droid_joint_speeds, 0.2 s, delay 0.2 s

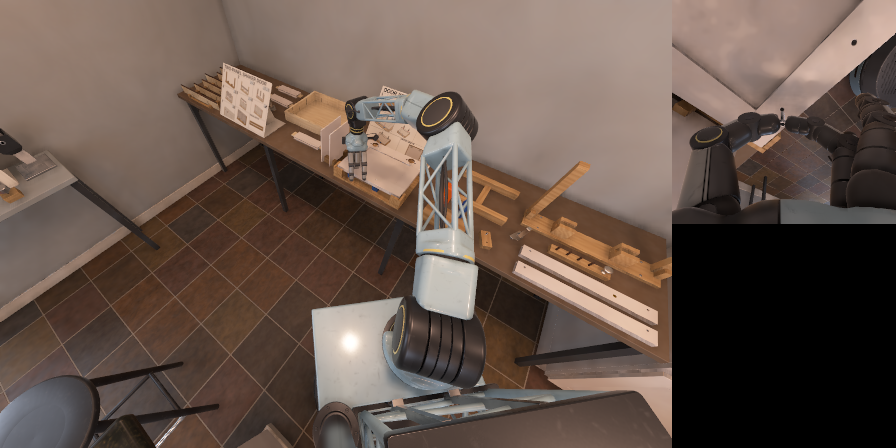R joints 23 70 46 64 132 -67 25, 904 -21 105, -6 -1 -100, -100 5 6, 5, tips 0 -17 158, 30 100 174, 0 11 159, -30 99 174. Torso joints 563. Base. Head -8 56. Camera 11 194 922, 56 -7 -83, -13 -99 0

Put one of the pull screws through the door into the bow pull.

[0.02, -0.03, -0.02, 0.10, -0.05, 0.13, 0.07, 1.00, 0.000, 0.000, 0.000, 0.000, 0.000, 0.000, 0.000, 0.000, 0.000, 0.000, 0.000, 0.000, 0.000, 0.000, 0.000, 0.00, 0.00, 0.00]
